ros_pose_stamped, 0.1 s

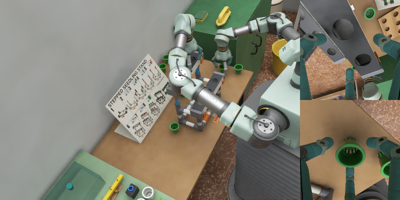R 558 -279 43, 0 0 -100, -95 -32 0, 66, tips 0 -41 146, 35 21 147, -35 20 146. L 549 15 329, 0 0 -100, 98 20 0, 90, tips 0 53 147, 46 -27 147, -46 -27 147. Base. Camera -194 786 1329, 56 -36 -75, -70 -68 -20
right_pose: {position: {x: 0.5582, y: -0.2786, z: 0.0426}, orientation: {x: 0.811, y: -0.585, z: -0.001, w: 0.001}}
right_gripper: {position: 0.0657}
right_thumb: {thumb_x: 0.0000, thumb_y: -0.0410, thumb_z: 0.1464}
right_index: {index_x: 0.0351, index_y: 0.0208, index_z: 0.1467}
right_middle: {middle_x: -0.0352, middle_y: 0.0204, middle_z: 0.1462}
left_pose: {position: {x: 0.5494, y: 0.0152, z: 0.3294}, orientation: {x: -0.633, y: -0.774, z: 0.002, w: 0.001}}
left_gripper: {position: 0.0903}
left_thumb: {thumb_x: 0.0000, thumb_y: 0.0531, thumb_z: 0.1469}
left_index: {index_x: 0.0463, index_y: -0.0266, index_z: 0.1465}
left_middle: {middle_x: -0.0457, middle_y: -0.0267, middle_z: 0.1468}
base: {forward: 0.0000, left: 0.0000, turn_left: 0.000}

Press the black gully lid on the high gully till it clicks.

right_pose: {position: {x: 0.5581, y: -0.2783, z: 0.0427}, orientation: {x: 0.811, y: -0.585, z: -0.001, w: 0.001}}
right_gripper: {position: 0.0656}
right_thumb: {thumb_x: 0.0000, thumb_y: -0.0406, thumb_z: 0.1464}
right_index: {index_x: 0.0349, index_y: 0.0208, index_z: 0.1468}
right_middle: {middle_x: -0.0353, middle_y: 0.0204, middle_z: 0.1461}
left_pose: {position: {x: 0.5501, y: 0.0135, z: 0.3291}, orientation: {x: -0.633, y: -0.774, z: 0.002, w: 0.000}}
left_gripper: {position: 0.0900}
left_index: {index_x: 0.0460, index_y: -0.0264, index_z: 0.1465}
left_middle: {middle_x: -0.0458, middle_y: -0.0266, middle_z: 0.1467}
